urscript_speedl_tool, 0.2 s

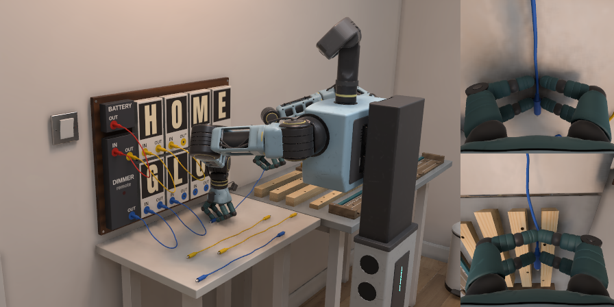R 158 636 2023, 0 100 0, -77 0 64, 0, tips 19 -4 107, 19 6 107, -19 10 107, -19 -10 106. L -31 750 1782, 0 100 1, 74 1 -67, 6, tips 19 11 108, 19 -11 108, -19 -12 108, -19 12 108. Base. Camera 741, 0 27 96, 100 -1 0

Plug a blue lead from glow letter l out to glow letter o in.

speedl(in_tool([0.000, 0.000, 0.000, 0.00, 0.00, 0.00]), a=5) # right
rq_move(255) # right
set_thumb([0.000, 0.000, 0.000]) # right
set_index([0.000, 0.000, 0.000]) # right
set_middle([0.000, 0.000, 0.000]) # right
set_ring([0.000, 0.000, 0.000]) # right
speedl(in_tool([0.000, 0.000, 0.000, 0.00, 0.00, 0.00]), a=5) # left
rq_move(255) # left
set_thumb([0.000, -0.012, 0.000]) # left
set_index([0.000, 0.011, 0.000]) # left
set_middle([0.000, -0.022, 0.000]) # left
set_ring([0.000, 0.022, 0.000]) # left
set_base([0.000, 0.000, 0.00])
